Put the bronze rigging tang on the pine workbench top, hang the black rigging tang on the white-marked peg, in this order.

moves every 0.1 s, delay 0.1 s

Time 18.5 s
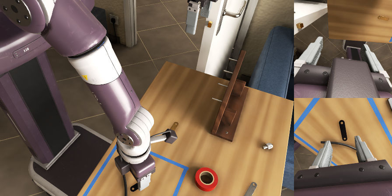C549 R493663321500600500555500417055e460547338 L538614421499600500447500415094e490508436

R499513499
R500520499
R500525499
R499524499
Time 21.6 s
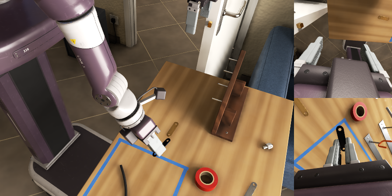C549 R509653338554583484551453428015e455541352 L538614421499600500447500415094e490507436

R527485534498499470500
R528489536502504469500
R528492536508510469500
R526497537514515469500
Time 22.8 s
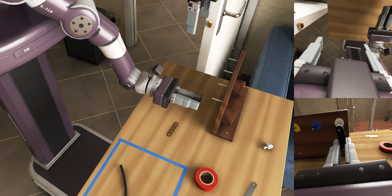C549 R541651375591504458458495409015e458587390 L539614421500600500447500415094e490507436

R508501499
R505500498
hold
hold
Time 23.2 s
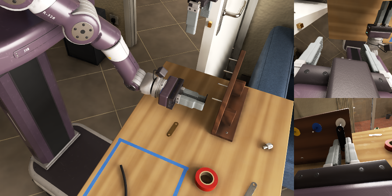C549 R544652374591503458458500409015e458591390 L539614421499600500447500415094e490507436

hold
R499499499
R500499498
R502498498
R504498498
R506498497
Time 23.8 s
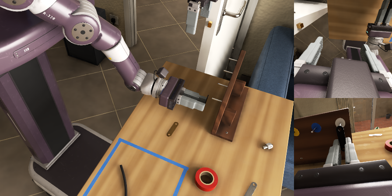C549 R545652374591503458458500409015e458591389 L539614421499600500447500415094e490507436

R506499496
R507499496
R507499496
R507499495
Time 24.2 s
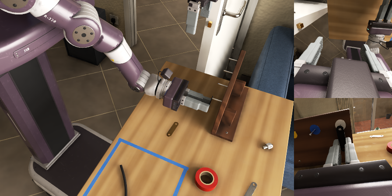C549 R548652373591503458458500409015e459593388 L539614421499600500447500415094e490507436

R507499496
R505500497
R503499498
R501499498
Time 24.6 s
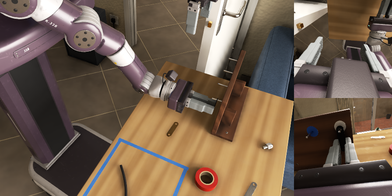C549 R552652371591503458458500409015e460594387 L539614421499600500447500415094e490507436

hold
hold
hold
R499499500500500500521
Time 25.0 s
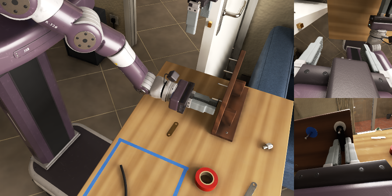C549 R552652371591503458458500409015e460595386 L539614421499600500447500415094e490507436

hold
hold
hold
R497498500
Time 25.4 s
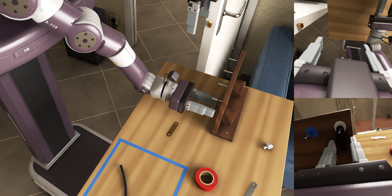C549 R552652371591503458458499409036e460595386 L539614421499600500447500415094e490507436

R495498501
R491499503
R486499505
R480497508500500499524
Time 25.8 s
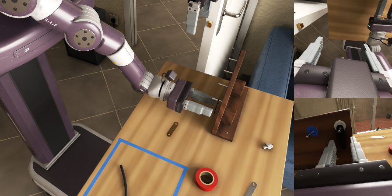C549 R550652372591503458458500409036e459594387 L539614421499600500447500415094e490507436

R475495511
R470493513
R467491515
R467491514
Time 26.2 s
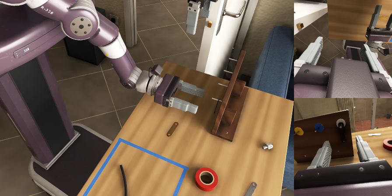C549 R539650377591503458458500409060e457588391 L539614421499600500447499415094e490507436

R471491512
R477493509
R484494506
R491496504
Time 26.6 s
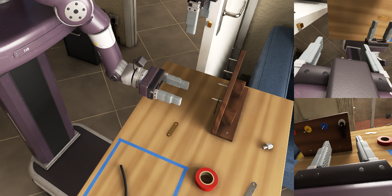C549 R529648381591503458458500409060e453582396 L538614421499600500447499415094e490507436

R495498502
hold
hold
R499499499
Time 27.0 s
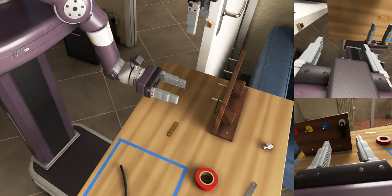C549 R527647382591503458458500409060e452581398 L539614421499600500447500415094e490507436

hold
hold
hold
hold
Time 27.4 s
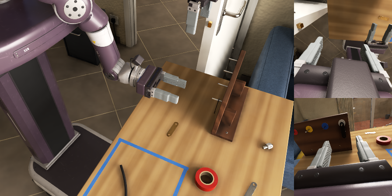C549 R527647382591503458458500409060e452581398 L539614421499600500447500415094e490507436

hold
hold
hold
hold
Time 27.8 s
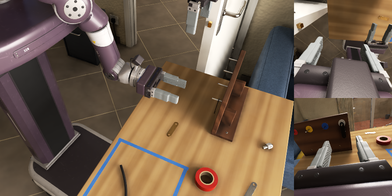C549 R527647382591503458458500409060e452581398 L539614421499600500447500415094e490507436

done
